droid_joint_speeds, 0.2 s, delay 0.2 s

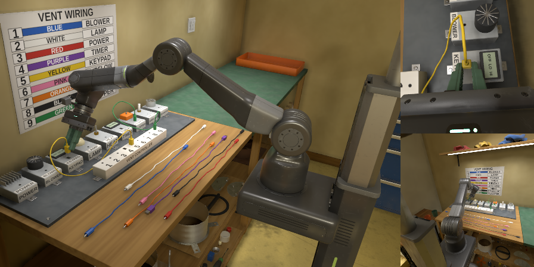R joints -9 72 32 37 73 -90, 787 186 91, 1 58 -82, 100 -2 0, 15. Torso joints 503. Base. Camera -54 988 695, 35 -83 -43, -90 -42 7

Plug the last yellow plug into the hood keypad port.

[0.00, 0.03, 0.00, 0.01, -0.03, -0.02, 1.00, 0.000, 0.000, 0.000, 0.00]
